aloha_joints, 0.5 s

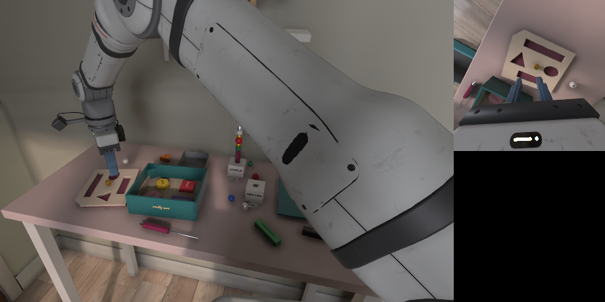R joints -48 58 67 0 55 -78, 513 510 77, 0 0 -100, 81 59 0, 30. Torso joints 510. Base. Camera -28 170 468, 86 5 -50, 8 -100 4
[-0.846, 1.006, 1.176, -0.003, 0.963, -1.357, 0.28, 0.510, 0.000, 0.000, 0.000]

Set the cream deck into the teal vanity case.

[-0.860, 1.106, 1.050, 0.007, 0.979, -1.392, 0.28, 0.510, 0.000, 0.000, 0.000]
